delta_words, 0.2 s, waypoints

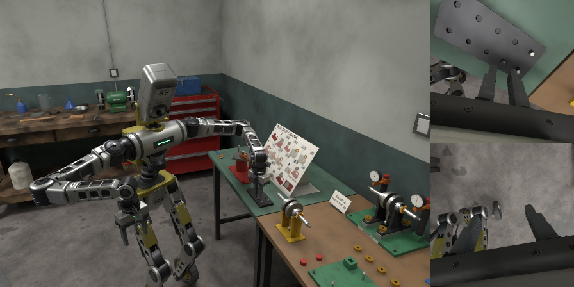R -308 718 843, 0 100 0, -69 0 -73, 70. L 202 796 1238, 0 100 -1, 59 0 -81, 19. Base. Camera 850, -1 39 92, 100 2 0

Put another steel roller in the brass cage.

L down 12 B500500500
